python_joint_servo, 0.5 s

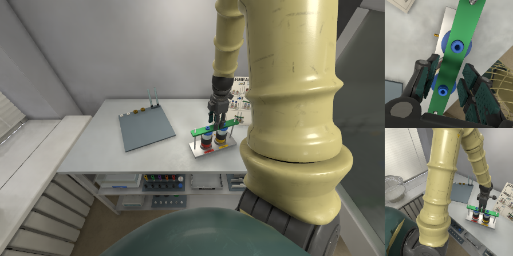R joints 153 9 -34 131 20 -23 55, 470 -490 185, 1 0 -100, -95 31 -1, 44. Torso joints 705. Head -39 45. Camera 113 -53 706, 55 -44 -71, -63 -78 0
arm.servo_j([2.678, 0.160, -0.589, 2.291, 0.354, -0.396, 0.959])
arm.gripper.move(0.044)
torso.move(0.705)
head.move(-0.677, 0.792)

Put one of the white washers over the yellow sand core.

arm.servo_j([2.642, 0.021, -0.459, 2.196, 0.413, -0.518, 1.060])
arm.gripper.move(0.039)
head.move(-0.675, 0.791)
